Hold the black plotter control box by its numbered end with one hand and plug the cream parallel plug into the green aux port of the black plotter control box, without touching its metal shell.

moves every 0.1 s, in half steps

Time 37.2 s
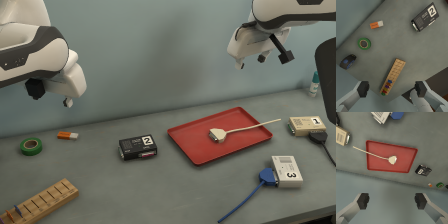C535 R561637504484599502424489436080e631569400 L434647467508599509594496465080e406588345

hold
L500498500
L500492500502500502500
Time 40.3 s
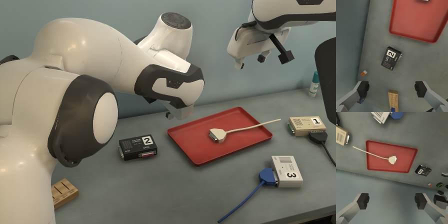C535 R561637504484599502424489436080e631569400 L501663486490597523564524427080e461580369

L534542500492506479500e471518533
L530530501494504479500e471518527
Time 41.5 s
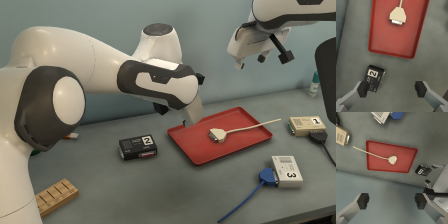C535 R561637504484599502424489436080e631569400 L513670486519597515564500423080e449587379

hold
R502502502498512502500 L511506507500502500500
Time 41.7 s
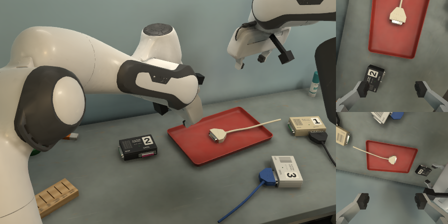C535 R561637504484599502423489437080e631569400 L513670487519597516564500423080e449587379

R506504503494524503500 L522510514500504500500
R511508509488536503500 L537518522500506500500
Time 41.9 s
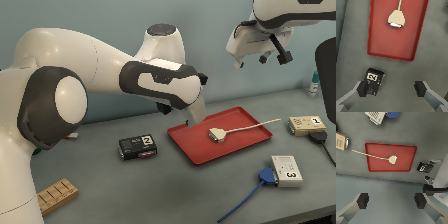C535 R562637504483598501417486447080e631569400 L516672489519597515562500422080e449588381

R511510509487548505500 L545524529500508500500
R513512513485556506500 L554532534500508500500
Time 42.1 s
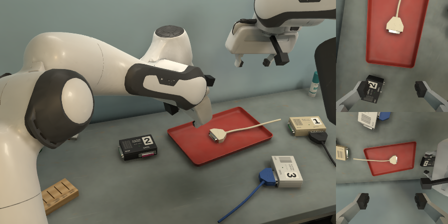C535 R564639505480598499408481466080e630569401 L522675492520597514560500420080e451593386

R513512511485556506500 L558534536500510500500
R513512511483556506500 L560536538500510500500
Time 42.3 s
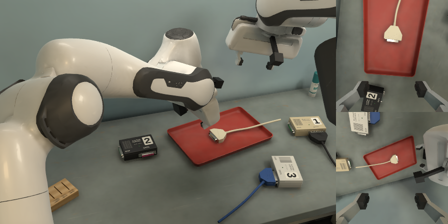C535 R565640506478597497403478489080e629569402 L528679496520597513556499417080e454599391

R515512510482556504500 L560538538502510500500
R515512510482556504500 L558540536502510500500
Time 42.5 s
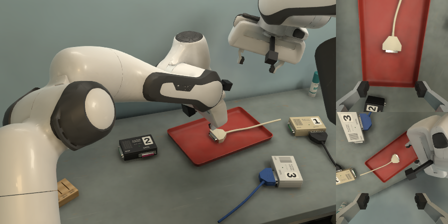C535 R567641508476597495404476513080e629569402 L535683500521597512553499415080e458606397

R513510511482554504500 L556540534502510500500
R513510511480552502500 L550540531502508500500
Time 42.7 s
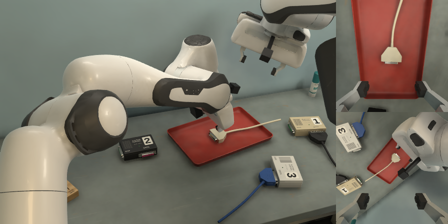C535 R568643509473596494409477535080e628569403 L541688504521597511550499413080e463613401

R511510509482548502500 L541538526502508500500
R509508507486536502500 L530528519
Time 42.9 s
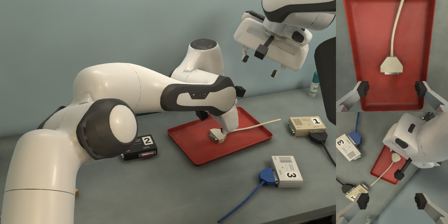C535 R570644510471595492417479552080e627569404 L545692507521597511547499412080e467620403

R507504505490522501500 L519520512502504500500
R502502502496510500500 L509510507502502500500
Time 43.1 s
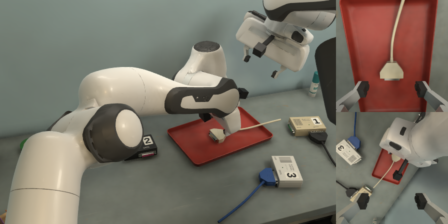C535 R570644510470595491421481558080e626569405 L547694508522597511546500411080e470623404

hold
hold
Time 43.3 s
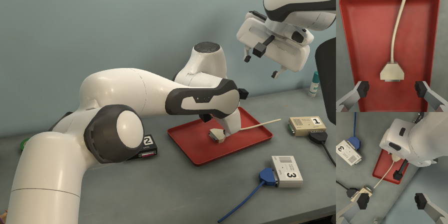C535 R570644510470595492421481559080e627569405 L547694508521597511546500411080e470624404

R498500500500500500500
hold
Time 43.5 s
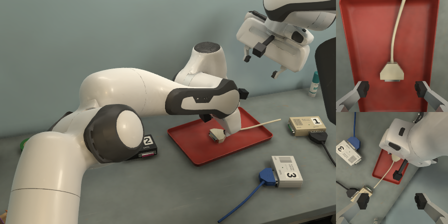C535 R570644510470595492422481559080e627569405 L547694508521597511546500411080e470623404

R500500500 L500502500
L502512500
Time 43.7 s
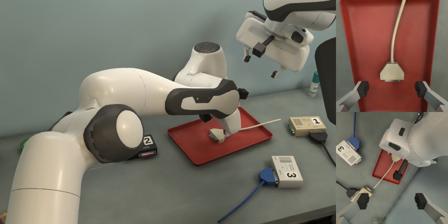C535 R570644510470595492421481559080e627569405 L547694508522597511546500411080e470623404

L504528502
L504540502
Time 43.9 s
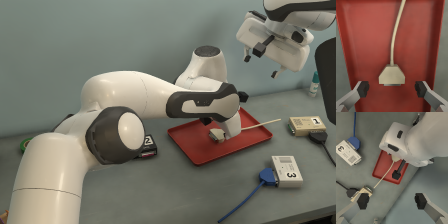C535 R570644510470595492421481559080e627569405 L547698508522597511546500411080e471625405

L504542502
L502534502
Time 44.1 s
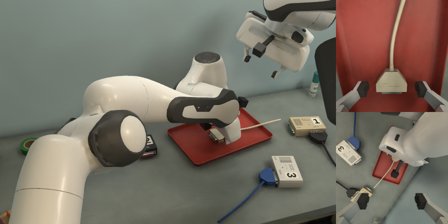C535 R570644510470595492421481559080e627569405 L548702508522597511546500411080e471628405

L500524502
hold
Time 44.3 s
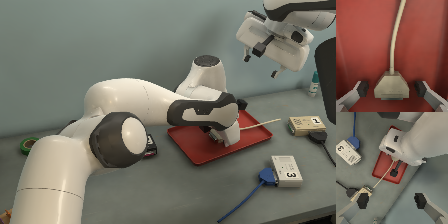C535 R570644510470595492421481559080e627569405 L548705508521597511546500411080e472629406

hold
L502498500
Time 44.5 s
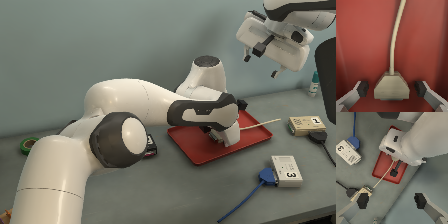C535 R570644510470595492421481559080e627569405 L548704508522597511546500411080e472629406

L500500500500500500460
L500502500500500500460
L500500500500500500460
